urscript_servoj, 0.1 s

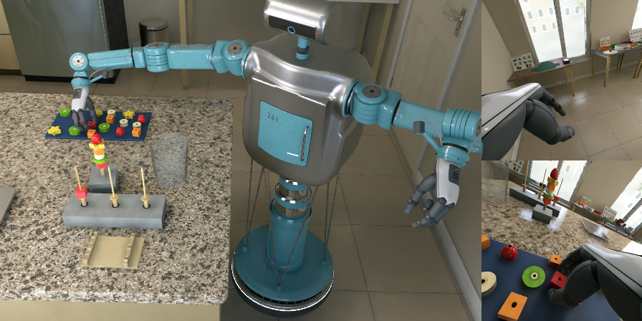R joints 67 72 -54 29 120 -83 -65, 425 -639 27, -9 25 -96, 94 34 0, 35, tips 15 22 124, 21 71 126, 4 72 125. L joints 84 95 -44 104 84 -77 63, 456 509 291, 34 -37 -87, -73 -68 0, 14, tips 15 -27 124, 15 -67 125, 7 -44 74. Torso joints 299. Base. Camera 1266 604 991, -65 -44 -62, -59 81 4
servoj([1.1711, 1.2547, -0.9491, 0.5027, 2.0939, -1.4491, -1.1297]) # right
rq_move(163) # right
set_thumb([0.015, 0.022, 0.124]) # right
set_index([0.021, 0.071, 0.126]) # right
set_middle([0.004, 0.072, 0.125]) # right
servoj([1.4658, 1.6502, -0.7700, 1.8145, 1.4652, -1.3525, 1.0967]) # left
rq_move(218) # left
set_thumb([0.015, -0.027, 0.124]) # left
set_index([0.015, -0.067, 0.125]) # left
set_middle([0.007, -0.044, 0.074]) # left
set_torso([0.299])
set_base([0.000, 0.000, 0.0000])

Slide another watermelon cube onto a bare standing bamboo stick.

servoj([1.1699, 1.2529, -0.9490, 0.4998, 2.0939, -1.4486, -1.1321]) # right
rq_move(191) # right
set_thumb([0.015, 0.027, 0.124]) # right
set_index([0.021, 0.065, 0.126]) # right
set_middle([0.004, 0.067, 0.125]) # right
rq_move(217) # left
set_index([0.016, -0.066, 0.125]) # left
set_middle([0.006, -0.044, 0.074]) # left
set_base([0.000, 0.000, 0.0001])
